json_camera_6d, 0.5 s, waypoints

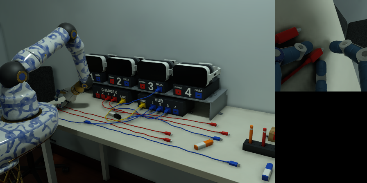R -466 67 1689, -72 48 50, 4 -69 72, 31, tips 0 -23 147, 20 12 147, -20 12 146. Base. Camera 612, -6 -94 -33
{"arm": {"position": [-0.466, 0.067, 1.689], "rotation": [-0.688, -0.540, -0.484, 0.038, -0.694, 0.719], "gripper": 0.031, "thumb": [0.000, -0.023, 0.147], "index": [0.020, 0.012, 0.147], "middle": [-0.020, 0.012, 0.146]}, "base": [0.000, 0.000, 0.000]}

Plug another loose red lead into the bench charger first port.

{"arm": {"position": [-0.465, 0.075, 1.691], "rotation": [-0.689, -0.539, -0.484, 0.038, -0.694, 0.719], "gripper": 0.005, "thumb": [0.000, -0.009, 0.143], "index": [0.004, 0.002, 0.142], "middle": [-0.006, 0.003, 0.141]}, "base": [0.000, 0.000, 0.000]}
